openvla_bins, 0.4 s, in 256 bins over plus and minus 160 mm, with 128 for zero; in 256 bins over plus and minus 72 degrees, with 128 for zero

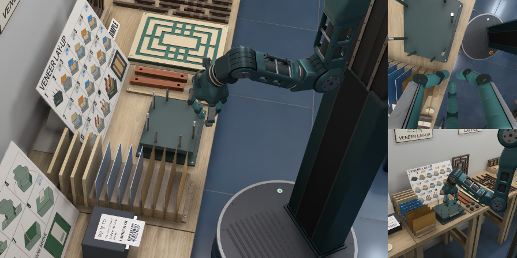R 36 -34 1771, -7 66 75, 92 34 -21, 15, tips 0 -16 152, 14 8 152, -14 8 152. Base. Camera 1487, 7 -66 -75

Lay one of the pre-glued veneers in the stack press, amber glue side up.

128 128 128 128 128 128 28 128 128 128 128 128 128 128 128 128 128 128 147
